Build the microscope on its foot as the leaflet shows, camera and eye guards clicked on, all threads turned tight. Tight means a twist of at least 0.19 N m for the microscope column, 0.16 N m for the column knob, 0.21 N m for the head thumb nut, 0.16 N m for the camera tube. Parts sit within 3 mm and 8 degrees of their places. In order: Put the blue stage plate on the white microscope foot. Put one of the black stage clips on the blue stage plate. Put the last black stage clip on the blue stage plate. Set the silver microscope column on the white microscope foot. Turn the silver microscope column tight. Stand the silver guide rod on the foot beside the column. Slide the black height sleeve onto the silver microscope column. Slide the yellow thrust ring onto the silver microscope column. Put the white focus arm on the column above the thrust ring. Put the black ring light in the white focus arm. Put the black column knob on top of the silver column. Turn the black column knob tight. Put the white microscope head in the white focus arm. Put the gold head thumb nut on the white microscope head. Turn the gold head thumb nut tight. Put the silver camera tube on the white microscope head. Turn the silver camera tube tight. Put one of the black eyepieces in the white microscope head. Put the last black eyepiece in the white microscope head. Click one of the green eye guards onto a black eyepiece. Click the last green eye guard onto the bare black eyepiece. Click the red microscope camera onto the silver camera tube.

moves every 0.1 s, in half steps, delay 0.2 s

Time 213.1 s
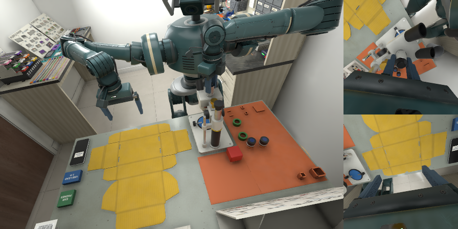C547 R440607355499600500401499486110e391558412 L525606378500600499588500548029e600553377

L500500503500618497500
L500500503500618497500
L500500503500616497500e493526489
L502500501500618497500
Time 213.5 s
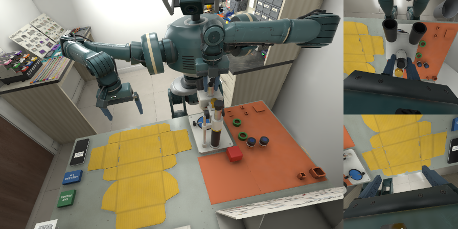C547 R440607355499600500401499486110e391558412 L525606378500600499596500473029e599561374

L503500503500618497500
L502500501500618497500
L502500501500614497500e491522492
L503500500500578497500
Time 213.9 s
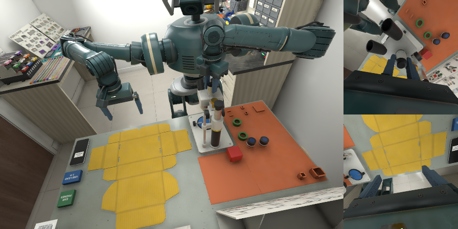C547 R440607355499600500401499486110e391558412 L525606379500600499540499408029e598567371

L503500500500530497500
L501500498
hold
L501500498498500499510
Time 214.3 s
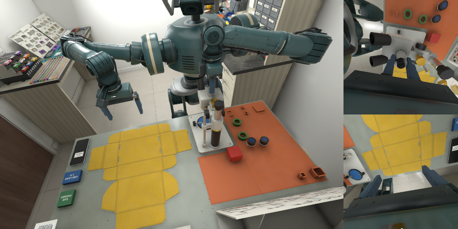C547 R440607355499600500401499486110e391558412 L525606379500600499506499400029e597569371

L501500498498500499507
hold
hold
L500500500501496498500
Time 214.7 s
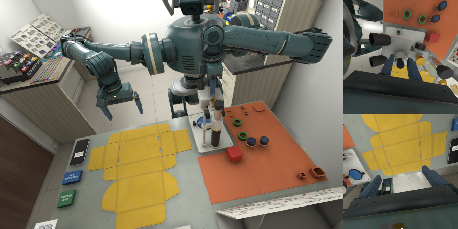C547 R440607355499600500401499486110e391558412 L525606379501600499505499400036e597569371

L500500500500464500500
L500500500499424502500
L500500500500402503500
L500500500500396503500
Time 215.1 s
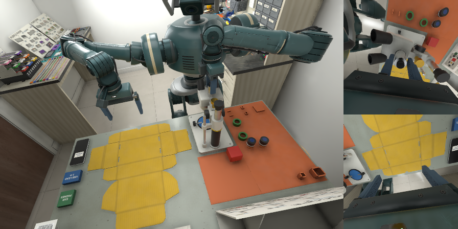C547 R440607355499600500401499486110e391558412 L525606379501600499533498406036e597567371

L500500500499396502500e507468511
L500500500499396502500
L499500502500396503500
L500500500500396503500
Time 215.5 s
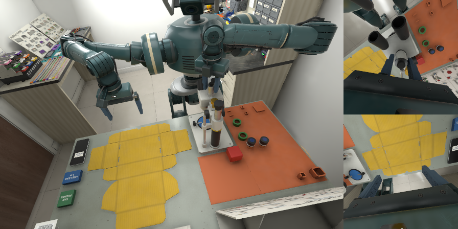C547 R440607355499600500401499486110e391558412 L525606379501600499590499457036e599561373

L500498500499398502500e504466514
L500500500500396500500
L500500500500396503500
L500500500500396503500e503468518
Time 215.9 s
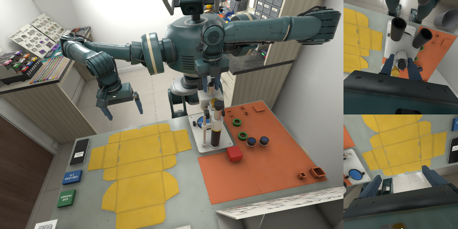C547 R440607355499600500401499486110e391558412 L525606379501600499594499533036e599555376

L500498500499396502500
L499498502499396502500
L499500502499398502500
L500500500499400502484e498466519
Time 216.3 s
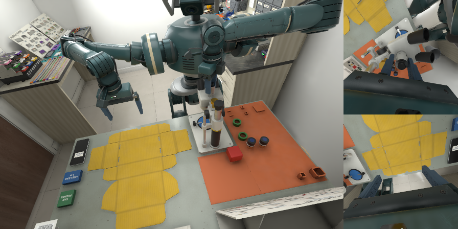C547 R440607355499600500401499486110e391558412 L525606379501600499534501594036e600548380

L500500500500432503500
L500500500500474500500
L500500497500494500500
L500500500500502500500
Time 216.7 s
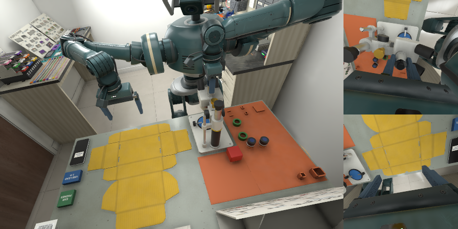C547 R440607355499600500401499486110e391558412 L525606379501600499494501600029e599543382

L500500500500540500500
L501500498501586498500
L501500498501608498500e502532481
L500500497501612498500
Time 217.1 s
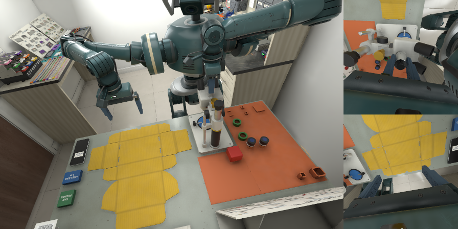C547 R440607355499600500401499486110e391558412 L525606379501600499525501597029e600546380

L500502497501614498500
L501502496501614498500
L501502496501612498500e498532486
L499502494500614497500
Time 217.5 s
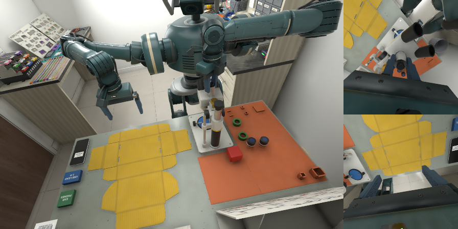C547 R440607356499600500401499486110e391558412 L525606379500600499594500535029e600554376

L499502494500614497500
L499502494500612497500
L499502494500614497500e494530488
L499502494500612497500
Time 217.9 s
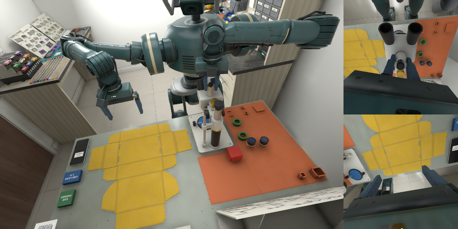C547 R440607356499600500401499486110e391558412 L525606379500600499593499462029e599561373

L498502496500576497500
hold
L497502497500508500500
hold
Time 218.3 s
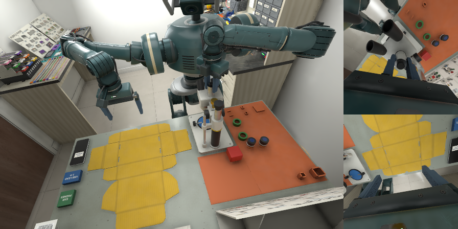C547 R440607355499600500401499486110e391558412 L525606379501600499560499420028e598565372

hold
L500502497500550500500
L500502497501590498500
L497502497498568499500
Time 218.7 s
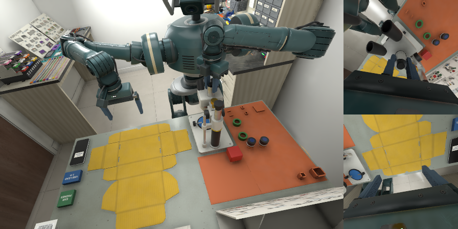C547 R440607356499600500401499486110e391558412 L525606379501600499548499412029e598567372

L497502500498528499500
hold
hold
L501502498500502500510
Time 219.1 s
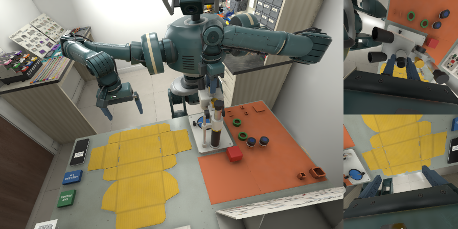C547 R440607355499600500401499486110e391558412 L525606379501600499520499402029e597569371

L501502498500502500508
hold
hold
hold
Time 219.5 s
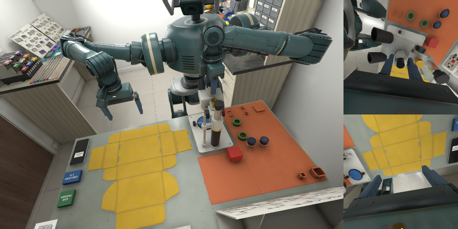C547 R440607355499600500401499486110e391558412 L525607379501600499519499402037e597569371

hold
L500474500e499478504
L500450500e500450513
L499444502e503440518
L499450502e499454514
L500470500
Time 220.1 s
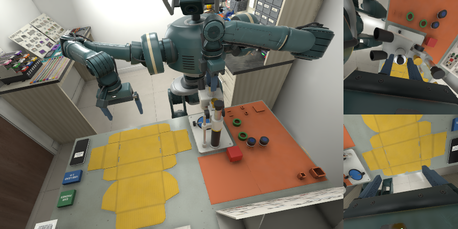C547 R440607355499600500401499486110e391558412 L525600378501600499519499402037e597561373

L500490500
hold
hold
L500500500 B495500500
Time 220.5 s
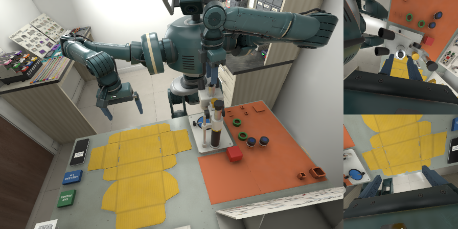C547 R440607355499600500401499486110e391558412 L525594379501600499519499402037e597558374

B484502500
B469505500
B456508500
B450509501
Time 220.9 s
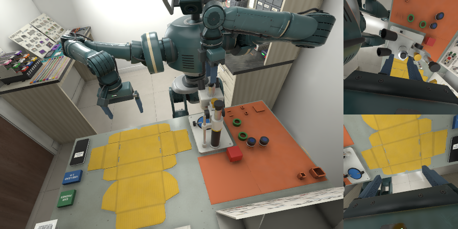C547 R440607361500600500401500486110e391558419 L525595385501600500519499402037e597558381

B451508501
B458506500
B471504500
B488502500
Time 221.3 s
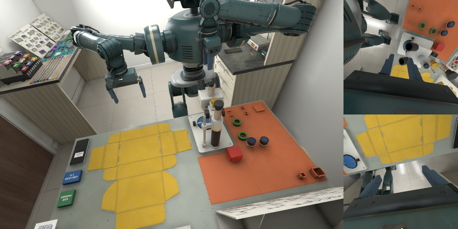C547 R440607384499600500401499485110e391558440 L525594407501600499519499402037e598558402

hold
hold
hold
hold
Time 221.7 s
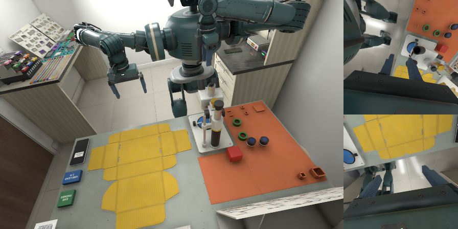C547 R440607386499600500401499485110e391558443 L525595409501600499519499402037e598558405

hold
hold
L517506488498484499505
L537512476497464497510
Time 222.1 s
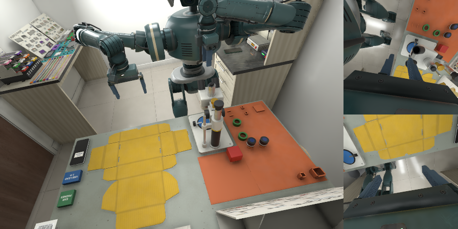C547 R440607386499600500401499485110e391558443 L525594409501600499519499402037e598558405

L561520459497444497500
L578526447495426496505e567498531
L589530440494414495500e571494539
L594530437492408494500e567488544
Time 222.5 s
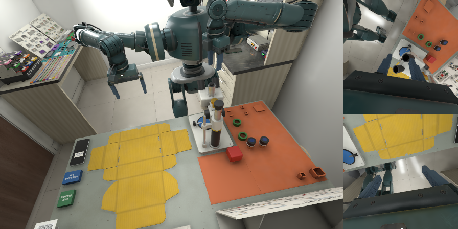C547 R440607386500600500401499485110e391558443 L540599400505600497563495422052e609559409

L598530435495406493500e557486543
L598530435495406493500e550496537
L597532437492406494500e542510528
L592534436492406494500e532516521
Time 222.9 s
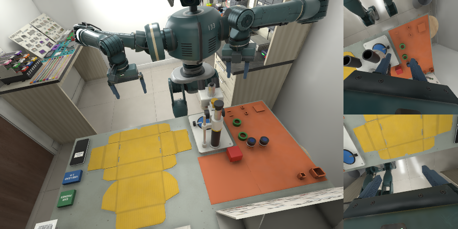C547 R440607386500600500401499485110e391558443 L559606387511599499596489474052e622557418

L575542435492406494500e513516506
L548552433488406493500
L512566430486408492500
L483578425483408492500
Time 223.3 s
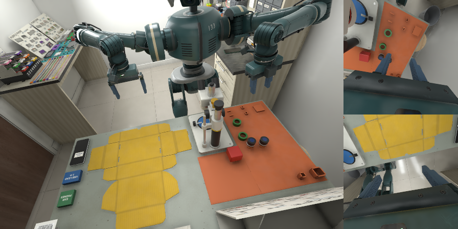C547 R440607386499600500401499485110e391558443 L575617371516599502584485552052e625561419

L468586425482408491500
L462586426480408489500
L462582429482414491500
L464576436483422492500
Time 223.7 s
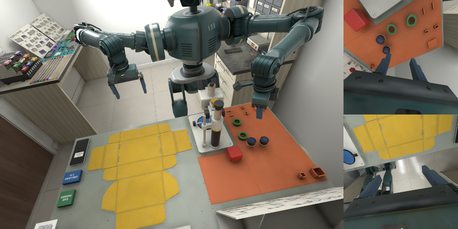C547 R440607386499600500401499485110e391558443 L570633357522598503537489592052e612568408

L472562452485438493500
L478544467488458496500
L485532483494478498500
L492524494
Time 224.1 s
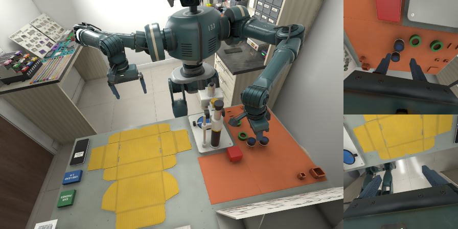C547 R440607386499600500401499485110e391558443 L565647345526596504488499599052e598577401

L496514499499500502500
hold
hold
hold
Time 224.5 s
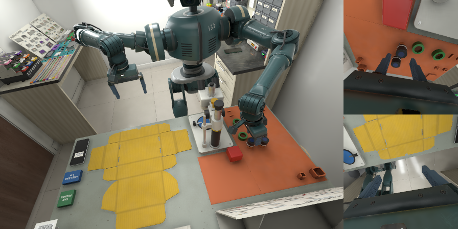C547 R440607386499600500401499485110e391558443 L564649345526597504486499599052e596579400

hold
hold
L501498498
hold
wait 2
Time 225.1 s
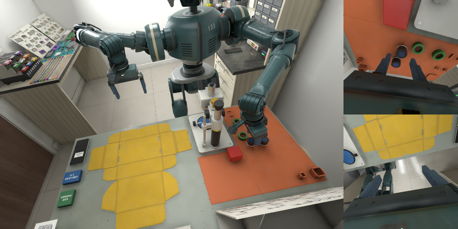C547 R440607386499600500401499485110e391558443 L564649345525597504487500599052e596579400

L499516502
L499532502
L500540500
L500540500
L500532500
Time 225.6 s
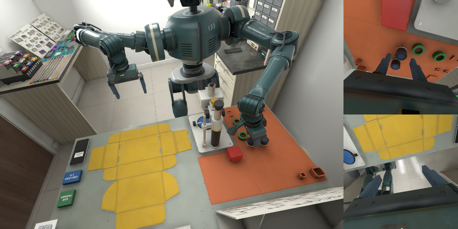C547 R440607386499600500401499485110e391558443 L564655345526597504487499599052e596582400

L499522502
L500510500
hold
hold
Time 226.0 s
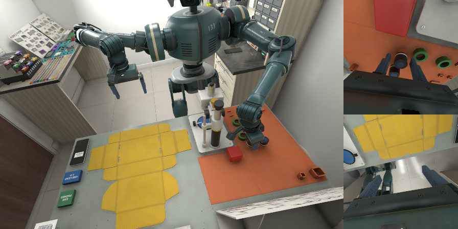C547 R440607386499600500401499485110e391558443 L564660345525597504487499599052e595585400

L500500500500500500460
L500500500500500500460
L500500500500500500460
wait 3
L500500500500500500460
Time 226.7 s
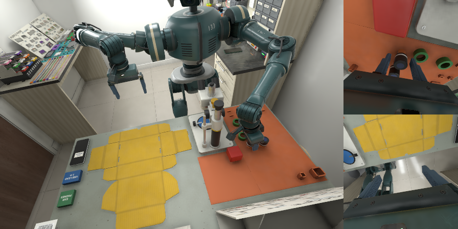C547 R440607386499600500401499485110e391558443 L564660345525597504487500599039e595585400

L500500500500500500466
hold
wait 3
L500476503
L504454511497496500500e519466505
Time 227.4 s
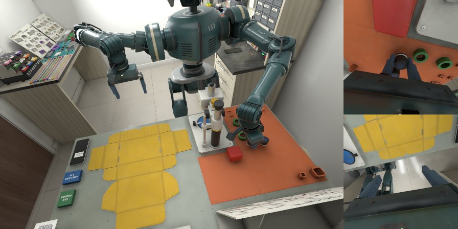C547 R440607386499600500401499485110e391558443 L564660345525597504487500599032e595585400

L513446538490486502500e556452519
L523448570483476505500e588446537
L531446589479472507500
L532444597478470505500
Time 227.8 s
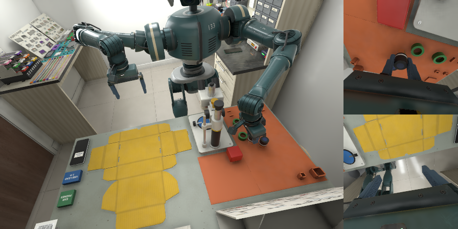C547 R440607386500600500401499485110e391558443 L567649353524597499477507597032e607575404

L522440594479468507500
L509436592479468507500
L491430585480468509500
L475426580478468511500
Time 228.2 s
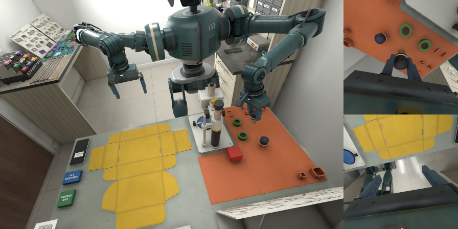C547 R440607386500600500401499485110e391558443 L572638371521597489458519589032e625566417

L460422573480468512500e504450527
L451420571480468512500
L445418571480468512500
L442418569479470514500
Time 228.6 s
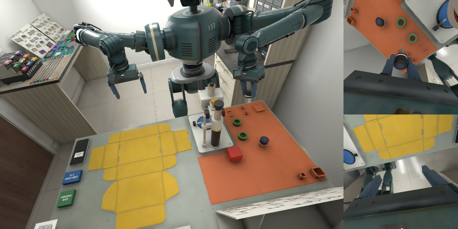C547 R440607386499600500401499485110e391558443 L565621388516596477436528572032e627556424

L437426560480470515500
L426438551480470515500
L412456537481470518500e416434489
L398472521481470518500e399438486
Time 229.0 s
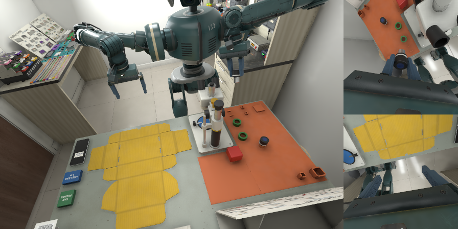C547 R440607386499600500401499485110e391558443 L553605402514593465419531550032e618542424

L387484510482472519500
L383494502482474519500
L403498497483478517500
L431500496489484514500
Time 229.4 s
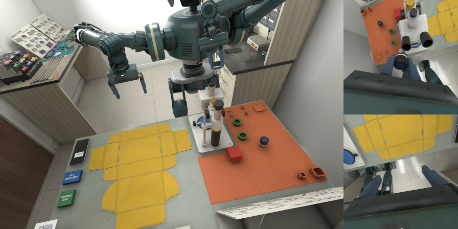C547 R440607386499600500401499485110e391558443 L530599406511589455407525526032e593531421

L462506493494492508500
L487510487497498503500
L498508490
hold
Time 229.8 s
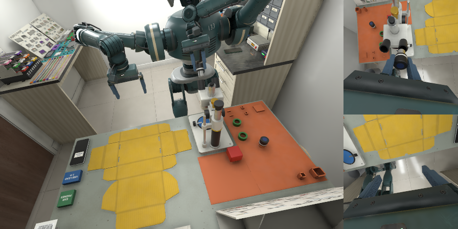C547 R440607386499600500401499485110e391558443 L517600405510586449403520515032e583530420

hold
L501502498502504504500
L503504497502508510500
L504504498502510510500
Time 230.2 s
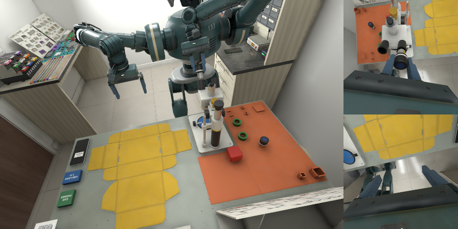C547 R440607386499600500401499485110e391558443 L517601404509586449403519516032e584531419

L503504497502510507500
L500504497502506504500
L501504496500502503500
L501502496
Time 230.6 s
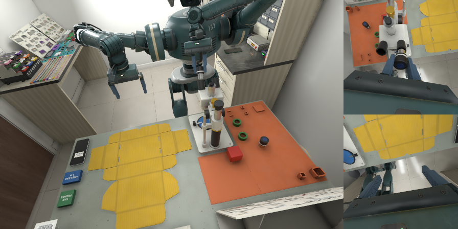C547 R440607386499600500401499485110e391558443 L518602403500587451403512522032e590533418

L501500496
L501498496
L500498497
L501498498
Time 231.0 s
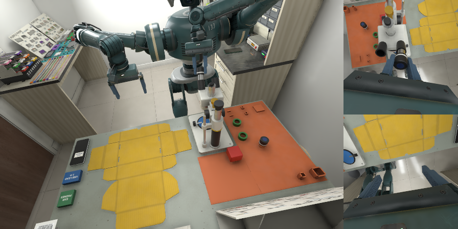C547 R440607386499600500401499485110e391558443 L518603403499587451403511523032e590534418

L503500500
L503502497498496496500
L499504494498494493500
L497504495496490492500
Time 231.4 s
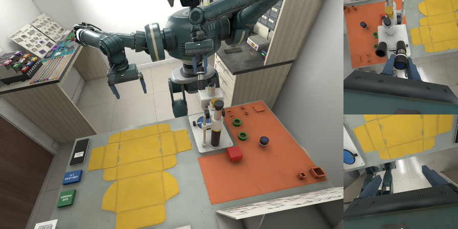C547 R440607386499600500401499485110e391558443 L518603402499587451403511523032e590534418

L495504496496488489500
hold
L498500499497498497500
hold
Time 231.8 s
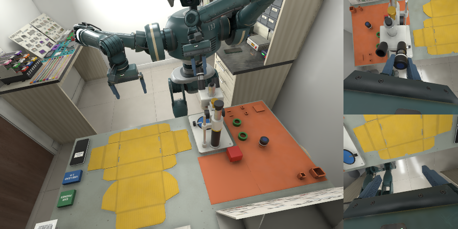C547 R440607386499600500401499485110e391558443 L517604402508586450403519516032e583532418

hold
L499508492500500500500
L500516484
L501516483
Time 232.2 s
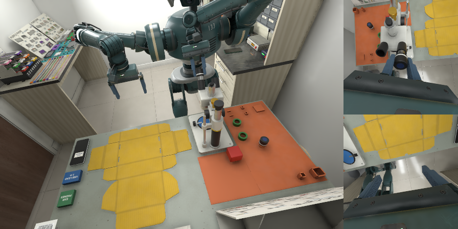C547 R440607386499600500401499485110e391558443 L517604401509586449403519515032e583532417

L502510488
L499504494
hold
hold
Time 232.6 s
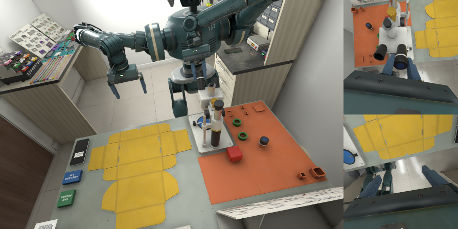C547 R440607386499600500401499485110e391558443 L517607399509586449403519515032e583534416

L501500498500500500510
L501500498500500500508
hold
hold
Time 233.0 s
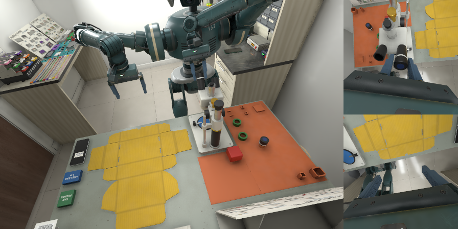C547 R440607386499600500401499485110e391558443 L518607398509586449403519515042e583534416

hold
hold
hold
hold
hold
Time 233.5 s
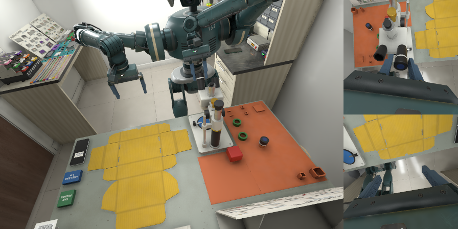C547 R440607386499600500401499485110e391558443 L518607398509586449403519515040e583534416

L499484517
L499464533
L500446536502494504500
L505438522504486511500
L528450484509474517500
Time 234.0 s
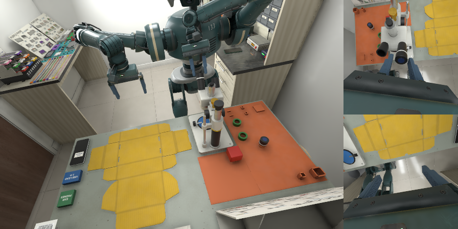C547 R440607386499600500401499485110e391558443 L517598404508586450402516512040e584531419

L555470447512466523500e580516505
L573488425516462525500e593530503
L582498417516460525504
L583504415514460524500
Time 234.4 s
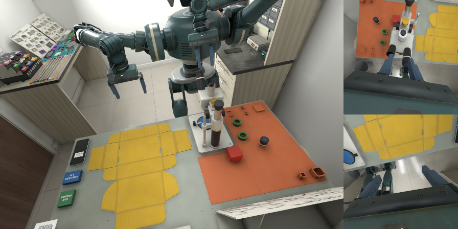C547 R440607386500600500401499485110e391558443 L527592395505591459400501491040e600533421

L582504414514460524505
L582502414514460524500
L580502416514462524504
L578510419515462522500
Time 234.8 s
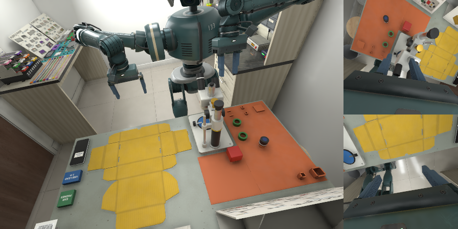C547 R440607386500600500401499485110e391558443 L548593374497596472411484457051e616544422

L571524424517460521500
L560546435516460518500
L550568448517458517500
L540590460519458515500e507540485
